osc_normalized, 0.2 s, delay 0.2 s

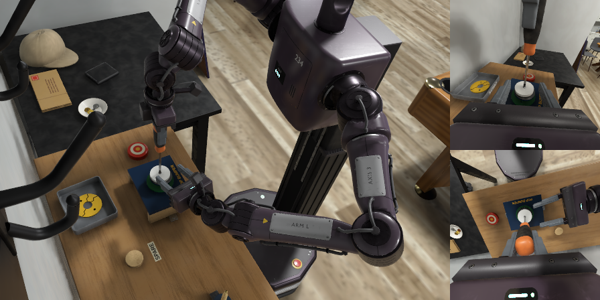R 504 33 272, 1 0 -100, -3 100 0, 29. L 488 86 161, 30 -91 -27, -95 -31 0, 60. Base. Camera 681 708 1047, -32 -57 -76, -93 36 12

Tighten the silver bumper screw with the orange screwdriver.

[0.000, 0.002, 0.004, 0.001, 0.003, 0.673, 1.00, -0.002, 0.000, 0.001, 0.000, 0.000, 0.000, -0.08, 0.000, 0.000, 0.000]
